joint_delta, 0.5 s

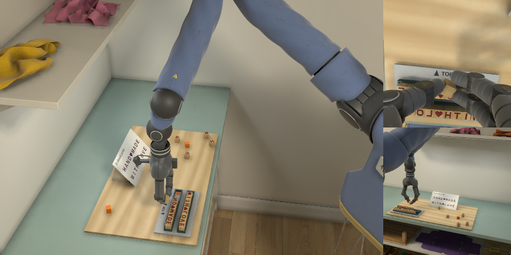R joints -36 133 12 120 -47 14 -94, 612 -477 881, -2 -1 -100, -52 -85 2, 9, tips 0 -16 176, 15 14 177, -15 18 178. Torso joints 621. Base. Camera 1017 576 1920, -36 -74 -57, -90 43 1

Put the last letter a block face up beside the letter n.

R596468374556463324429491t500504499i500500500m500495499 B500500500
